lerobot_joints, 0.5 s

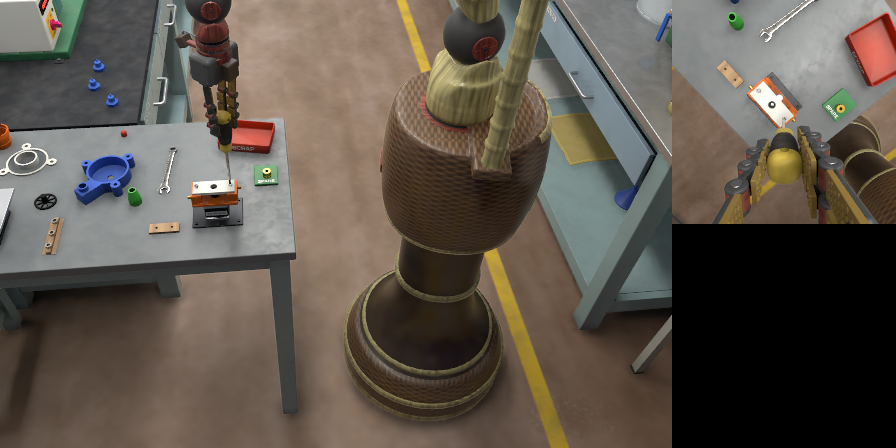R joints -19 9 27 96 -1 47 -133, 551 178 1126, 3 0 -100, -46 -89 -1, 31. Torso joints 338. Base. Camera 232 1213 1974, 5 -67 -74, -100 -9 2
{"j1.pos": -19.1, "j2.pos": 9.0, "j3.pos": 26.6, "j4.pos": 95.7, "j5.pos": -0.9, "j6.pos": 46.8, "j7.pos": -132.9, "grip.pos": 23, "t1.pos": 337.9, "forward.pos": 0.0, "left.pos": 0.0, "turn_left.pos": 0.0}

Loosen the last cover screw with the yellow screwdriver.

{"j1.pos": -19.3, "j2.pos": 8.2, "j3.pos": 26.7, "j4.pos": 95.8, "j5.pos": -1.4, "j6.pos": 48.3, "j7.pos": -65.1, "grip.pos": 0, "t1.pos": 338.1, "forward.pos": 0.0, "left.pos": -0.1, "turn_left.pos": 0.0}
